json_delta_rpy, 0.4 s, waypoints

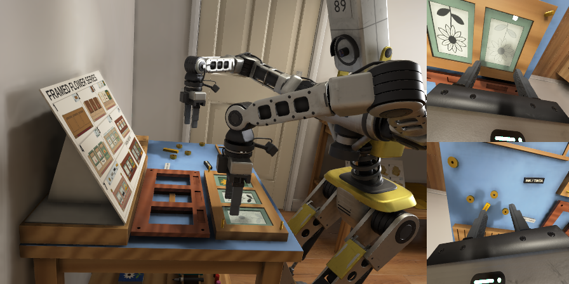R 443 -348 131, 0 0 -100, -19 98 0, 47. L 474 129 58, 0 0 -100, 25 97 0, 70. Base. Camera 783 739 403, -36 -89 -28, -93 34 10

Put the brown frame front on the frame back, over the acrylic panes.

{"left": {"position": {"x": 26.6, "y": -14.5, "z": 24.8}, "rotation": {"roll": -0.1, "pitch": 0.0, "yaw": 0.0}, "grip": 0.55}, "base": {"forward": 0.1, "left": 0.0, "turn_left": 0.0}}
